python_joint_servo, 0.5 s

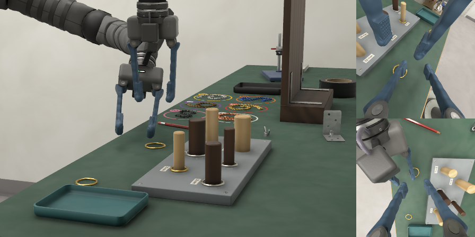R joints -52 139 34 100 137 -68 -25, 537 -296 119, 1 5 -100, 98 -17 0, 48. L joints 68 1 -84 72 108 -53 -14, 494 -279 44, -8 -75 -65, -99 0 12, 50. Camera 533 -1522 332, 4 98 -21, 100 -4 0
right.servo_j([-0.911, 2.425, 0.602, 1.744, 2.390, -1.183, -0.431])
right.gripper.move(0.048)
left.servo_j([1.178, 0.009, -1.469, 1.265, 1.879, -0.919, -0.236])
left.gripper.move(0.050)

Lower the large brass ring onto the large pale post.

right.servo_j([-0.987, 2.462, 0.603, 1.745, 2.323, -1.095, -0.410])
right.gripper.move(0.057)
left.servo_j([1.168, 0.011, -1.418, 1.200, 2.007, -1.032, -0.385])
